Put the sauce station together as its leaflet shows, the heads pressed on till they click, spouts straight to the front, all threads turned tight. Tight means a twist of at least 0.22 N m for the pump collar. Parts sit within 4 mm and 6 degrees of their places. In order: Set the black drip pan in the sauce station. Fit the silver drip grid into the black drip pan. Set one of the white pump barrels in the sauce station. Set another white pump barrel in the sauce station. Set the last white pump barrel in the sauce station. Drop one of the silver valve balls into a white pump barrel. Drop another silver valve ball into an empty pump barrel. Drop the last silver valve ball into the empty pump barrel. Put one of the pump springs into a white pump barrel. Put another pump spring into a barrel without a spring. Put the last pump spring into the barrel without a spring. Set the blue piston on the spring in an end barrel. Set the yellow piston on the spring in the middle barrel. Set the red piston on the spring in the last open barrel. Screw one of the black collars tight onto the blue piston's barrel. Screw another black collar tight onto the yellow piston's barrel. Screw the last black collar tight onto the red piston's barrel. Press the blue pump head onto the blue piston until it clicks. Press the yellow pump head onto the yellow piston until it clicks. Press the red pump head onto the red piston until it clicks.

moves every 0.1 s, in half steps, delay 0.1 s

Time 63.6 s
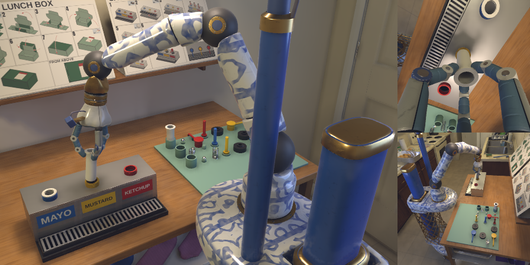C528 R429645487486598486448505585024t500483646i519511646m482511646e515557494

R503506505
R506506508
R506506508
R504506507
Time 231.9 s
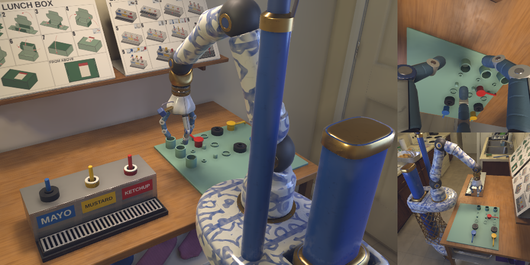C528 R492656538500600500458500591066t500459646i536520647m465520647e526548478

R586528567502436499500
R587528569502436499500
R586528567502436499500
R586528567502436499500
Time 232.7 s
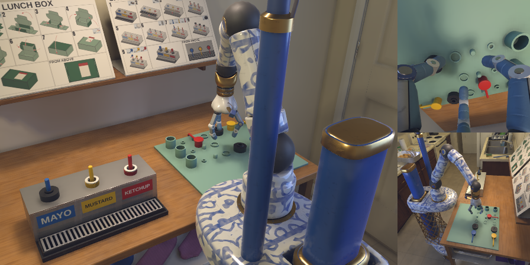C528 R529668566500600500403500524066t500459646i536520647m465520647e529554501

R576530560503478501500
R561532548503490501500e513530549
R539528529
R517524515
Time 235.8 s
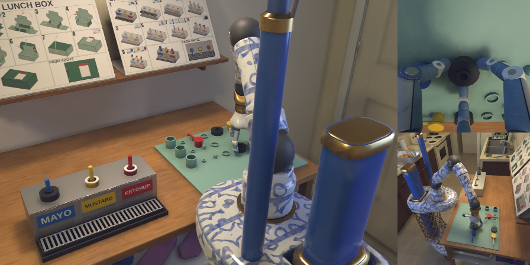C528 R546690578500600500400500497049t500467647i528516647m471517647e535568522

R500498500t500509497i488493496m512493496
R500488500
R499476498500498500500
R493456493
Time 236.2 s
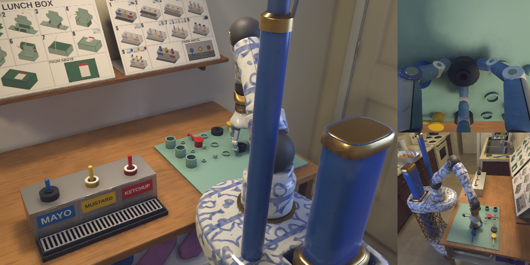C528 R546689578500600500400500497047t500468646i527516646m472516646e535568522

R482440483500494500500
R460432466500484500500
R443436451500472500500
R430446439499456498500
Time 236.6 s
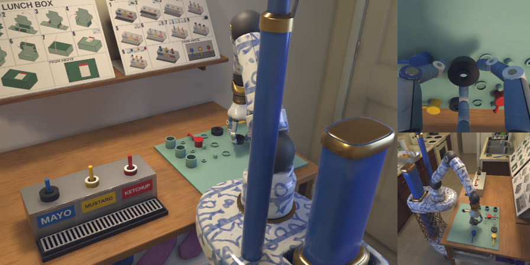C528 R541677575500600500400500492047t500468646i527516646m472516646e535561513

R425456435499442498500
R421464433500434500500
R421468433498432501500
R420470431498430501500
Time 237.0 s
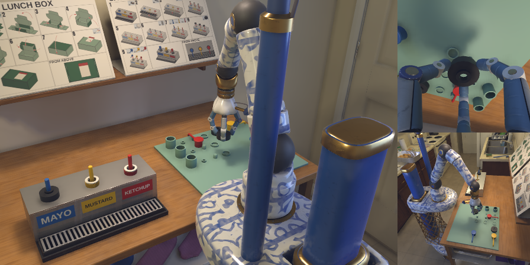C528 R526668561500600501411501454047t500468646i527516646m472516646e534552499

R420472431498430501500
R420472431500430500500
R421472433500432500500
R420470431497432499500
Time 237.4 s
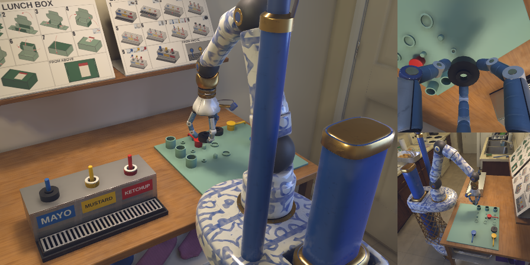C528 R509661547500600501445501417047t500468646i527516646m472516646e535548488

R420470431497432499500
R420472431498432501500
R420472431498430501500
R421470433498430501500
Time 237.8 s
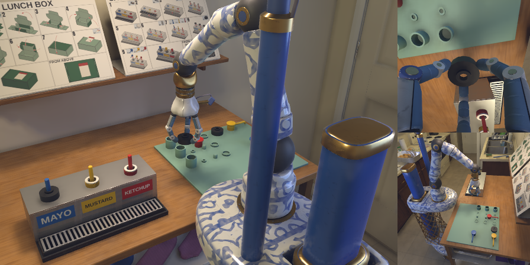C528 R491655532500600501492501400047t500468646i527516646m472516646e535546481

R419470434498432501500
R420472431498432501500
R419472429498430501500
R420472431498430501500e474504491
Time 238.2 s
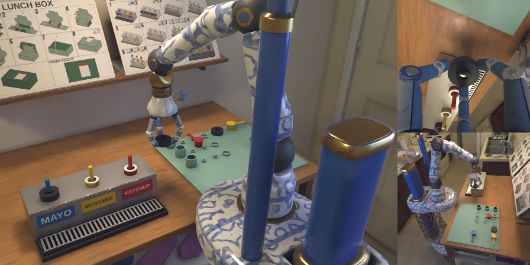C528 R474649518500600501542500409047t500468646i527516646m472516646e533546478

R421472433498432501500m510493496
R420472431498432501500
R420472431499432503500
R420476431499434503500
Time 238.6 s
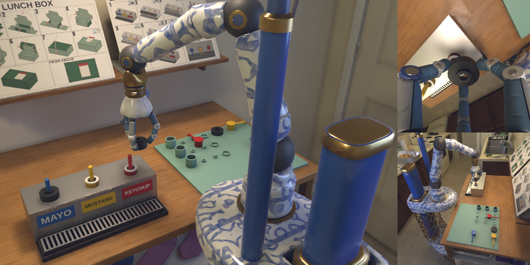C528 R457643503500600500581500441047t500468646i527516646m472516646e527547477

R421482433500438500500e457522536
R421488433500448500500e452530547
R423494439498460501500e445534537
R436512444498476501500
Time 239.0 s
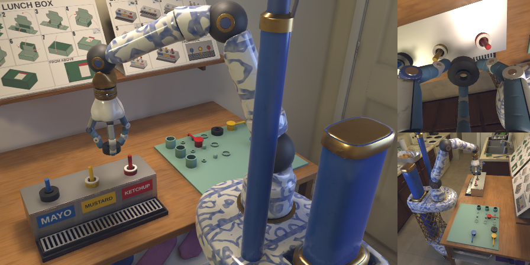C528 R440639489501600501598500482047t500468646i527516646m472515646e517552483

R452528457498488501500
R476534478
R493528493499498503500
R502516499
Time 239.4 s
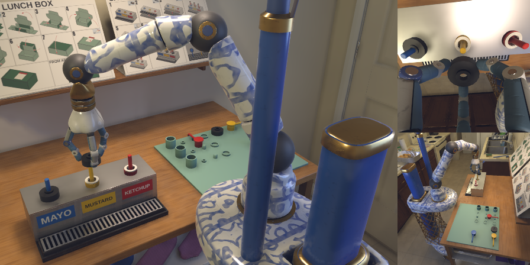C528 R430644480501600500600499494047t500468646i527516646m472515646e507558485

hold
hold
hold
R496506508
R491512516
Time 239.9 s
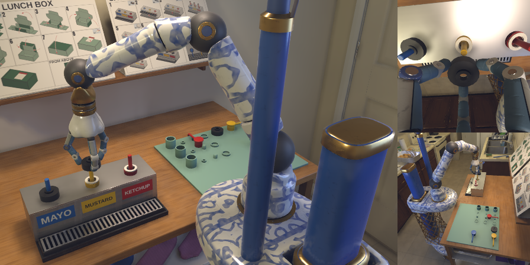C528 R430646480500600500600500495047t500468646i527516646m472515646e507558486

R488522525
R488528529
R490530521e488520525
R496526508e491516523
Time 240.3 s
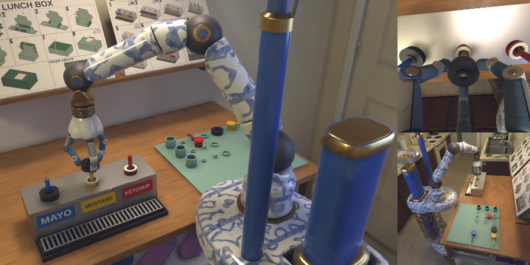C528 R427650484500600500600500495047t500468646i527516646m472515646e504561488

R499522503
R502516499
hold
R500502500
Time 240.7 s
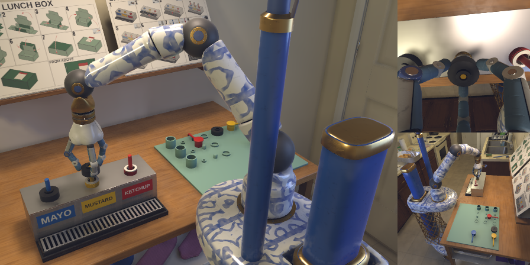C528 R427655486500600500600500495047t500468646i527516646m472515646e503563491

R500500500
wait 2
R502506499
R501514497
R499524498
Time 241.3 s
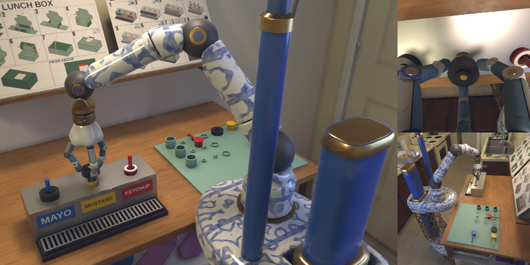C528 R427656486500600500600500495047t500468646i527516646m472515646e503563491

R499526498
R502524499
R503518501500508500500
R501510502500546500500
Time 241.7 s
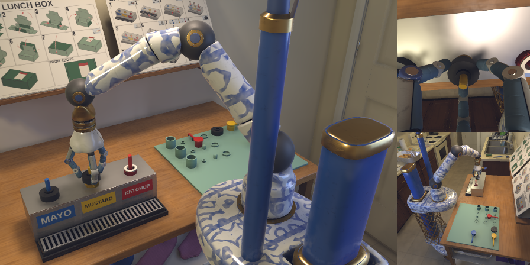C528 R427661485500600500600500495047t500468646i527516646m472515646e501565492

R500504500500588500500
R500502500500610500500
R500502500500614500500
R502502499500614500500
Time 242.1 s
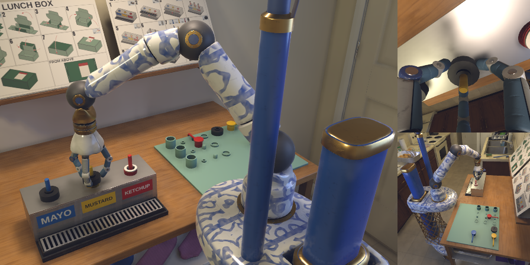C528 R427662485500600500584500446047t500468646i527515646m473515646e500564489

R502502499499614498500
R502502499499616498500
R501502502500614500500
R501502502500614500500
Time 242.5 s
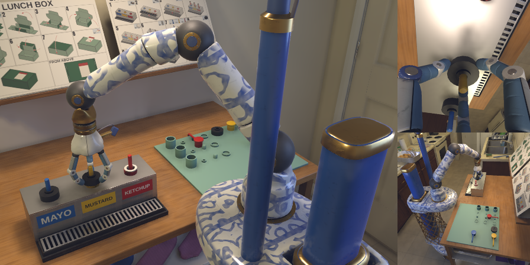C528 R427662485500600500516500401047t500468646i527515646m472515646e500563483

R503504501499614498500
R503504501499616498500
R502502499499616498500
R502502499499614498500e492500467
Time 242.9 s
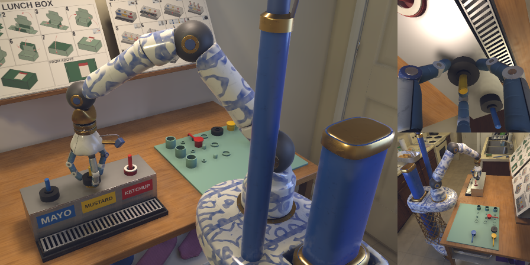C528 R427662485500600500439500421047t500469646i527515646m472516646e499562478

R501504502499612498500
R503504501501614497500
R503504501501616497500
R503504501500616500500
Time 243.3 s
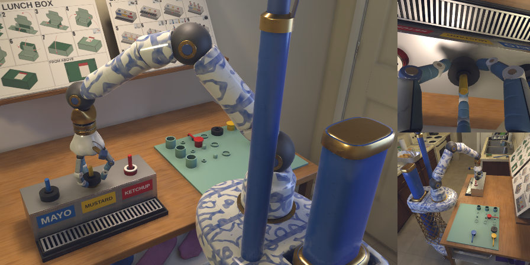C528 R427662485500600500400500491047t500469646i527516646m472516646e498562472

R503504501500614500500
R503504501499614498500
R503504501499616498500
R503504501499614498500
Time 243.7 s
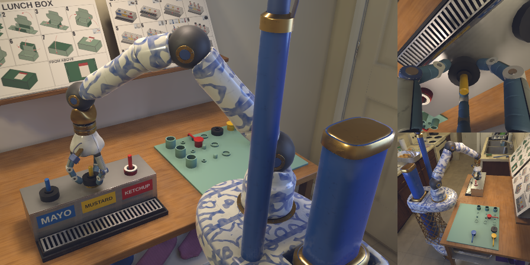C528 R427662485500600500427500568047t500469646i528515647m473516646e497562467

R503504501499614498500
R503504501499614498500
R503504501502616499500
R503504501502616499500e491510465
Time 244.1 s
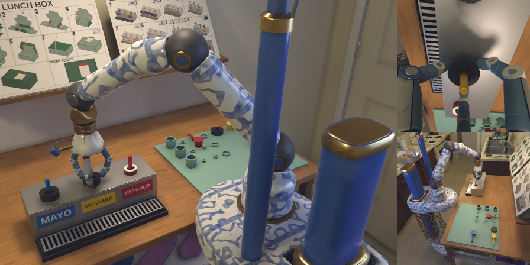C528 R427663485500600499500501600047t500468646i528515646m474516645e496563462

R503504501499614498500
R503504501499614498500i487496497m508493498
R501504502499616498500
R503504501502614499500
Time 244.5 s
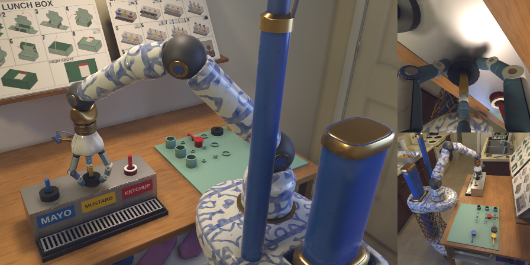C528 R427663485500600499574501567047t500468646i528514646m473515645e495565456

R503506501502612499500
R503506501499614498500
R503506501499608498500e488520467
R501506502500568500500
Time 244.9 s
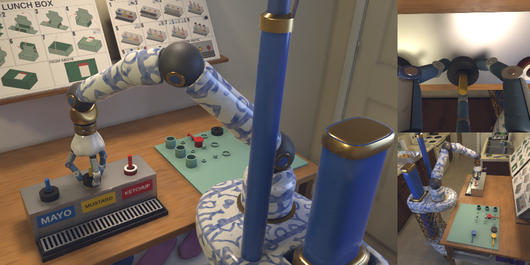C528 R427663485499600500600501491047t500468646i526515646m472514646e493567450

R501504502500526500500t500510497i490496497m511495497
R501504502
hold
Rt500507498i493496498m508496498
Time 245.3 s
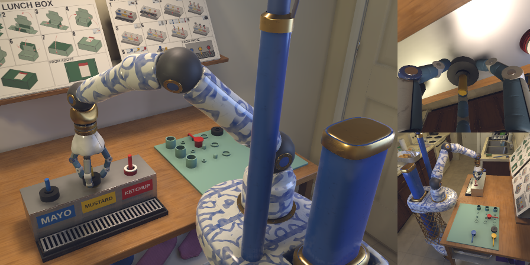C528 R427663485499600500592501462047t500468646i526515646m471515646e492569447

Rt500502499i497499499m503499499
Rt500499500i501500500m499500500
Rt500499500i501501500m499500500
Rt500498500i502501500m499501500
Rt500498500i502501500m498501500
Rt500495500i505503500m496503500
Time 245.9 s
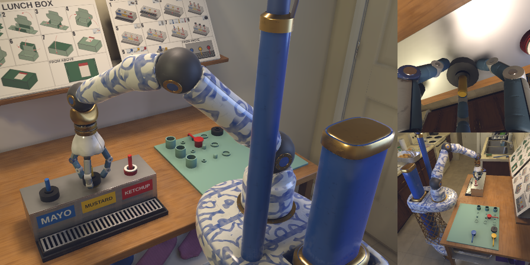C528 R427663485499600500592500462051t500466646i528516647m469515646e492569447

Rt500496500i505503500m497503500
hold
Ri502501500m500502500
R500500500500492500500
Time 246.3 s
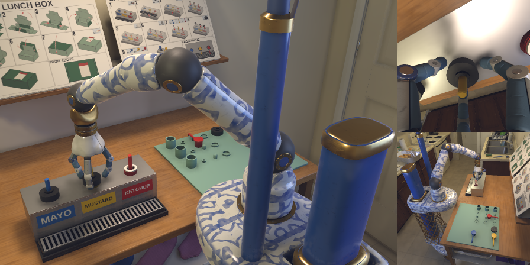C528 R427663485499600500592500462060t500461646i533519647m466518646e492569447

R500500500500454500500
R500500500500414500500
R502500499500392500500
R502500499501388502500
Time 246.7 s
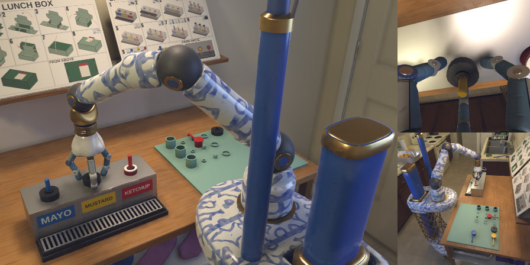C528 R427663485500600499600500493061t500461646i533519647m466519646e493568449

R500498500501386502500
R500498500500386500500
R498498501500388500500
R500500500500388500500
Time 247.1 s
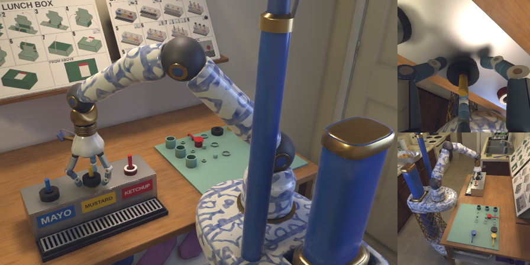C528 R427663485500600500572500569061t500461646i533519647m467519646e494565456

R502500499498388501500
R500500500498386501500
R500500500500388500500e503496519
R500498500500388500500
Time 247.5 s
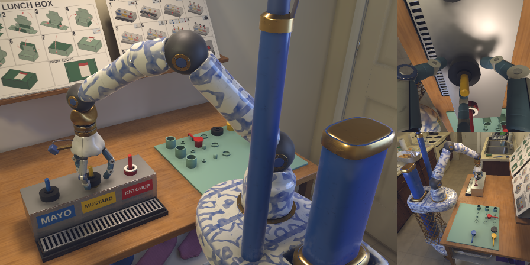C528 R427663485500600500499500600061t500461646i533519647m467519646e496563462

R500498500500386500500
R501500502500386500500
R500500500500388500500
R500500500498388501500
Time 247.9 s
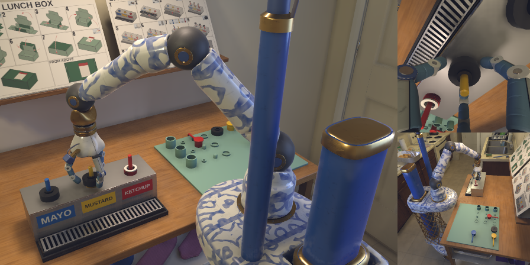C528 R427663485500600500425500567061t500461646i533519647m467519646e497562467

R500500500498386501500
R501500502500386500500
R500500500500386500500
R500500500500388500500
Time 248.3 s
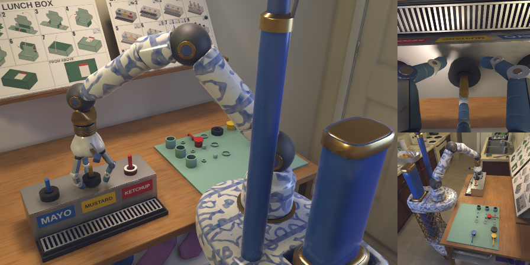C528 R427663485500600500400500490061t500461646i533519647m467519646e498562473

R502500499500388500500e504500517
R502500499500388500500
R500498500501386502500
R500498500501386502500
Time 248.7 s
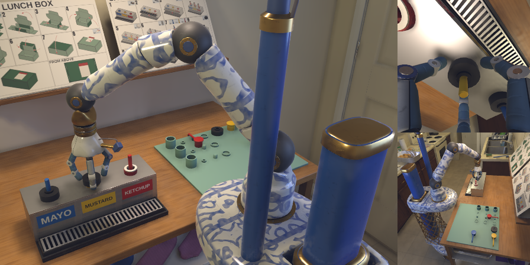C528 R427664485500600500440500420061t500461646i533519647m467519646e498562477

R500500500500386500500
R500500500500388500500
R500500500500388500500
R502498499500386500500
